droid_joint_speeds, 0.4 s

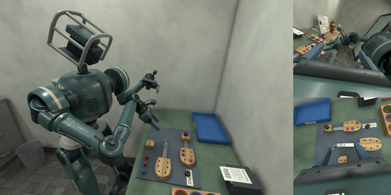R joints 67 -5 -83 110 -150 96 75, 371 162 201, 58 32 -75, 46 -89 -2, 72. L joints -27 31 66 130 -41 90 -32, 236 315 347, 42 -91 -7, -86 -42 27, 110. Torso joints 406. Base. Camera 645 -484 678, -43 81 -40, 88 47 0

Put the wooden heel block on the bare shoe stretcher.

[0.08, -0.28, -0.49, -0.36, 0.34, -0.14, 0.56, 0.35, 0.00, -0.01, 0.00, 0.00, 0.00, 0.00, -0.01, 0.00, 0.002, 0.000, 0.000, 0.000]
